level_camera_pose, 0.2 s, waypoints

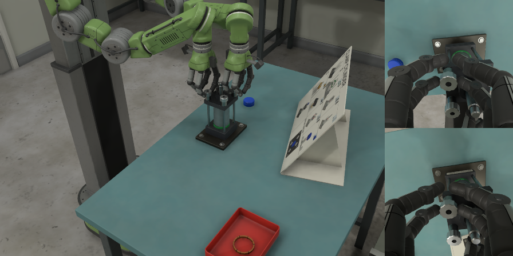R 0 747 1188, 0 100 0, 69 0 73, 4, tips 18 -12 144, 18 8 143, -18 19 146, -18 -20 146. L 115 748 1177, 0 100 0, -69 0 -72, 3, tips 18 12 144, 18 -8 143, -18 -19 146, -18 19 146. Base. Camera 935, -3 61 79, 100 5 0
R500687547500600500569500573004t500500500i500500500m500500500r500500500 L529687544500600500431500428003t500500500i500500500m500500500r500500500 B500500500

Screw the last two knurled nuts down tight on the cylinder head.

R499687545500600500535500594034t500487503i500517504m500508501r500494500 L529687546500600500465500406034t500514503i500483504m500493501r500507501
